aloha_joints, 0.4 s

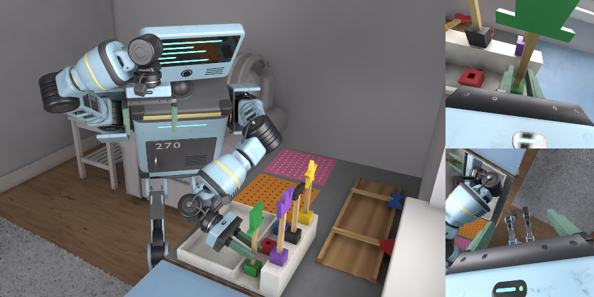R joints 154 22 -80 81 -62 114 -112, 476 -107 372, 0 0 -100, 0 -100 0, 110. L joints 131 -1 -126 74 52 -100 128, 671 138 83, 61 72 -34, 76 -64 0, 26. Torso joints 318. Base. Camera 1472 -105 774, -89 17 -42, 18 98 1
[2.295, -0.016, -2.196, 1.287, 0.900, -1.750, 2.240, 0.24, 2.695, 0.390, -1.398, 1.421, -1.084, 1.995, -1.958, 1.00, 0.318, 0.000, 0.000, 0.000]

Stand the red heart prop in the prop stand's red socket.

[2.316, -0.024, -2.174, 1.318, 0.915, -1.787, 2.243, 0.36, 2.695, 0.391, -1.398, 1.422, -1.083, 1.995, -1.957, 1.00, 0.318, 0.000, 0.000, 0.000]
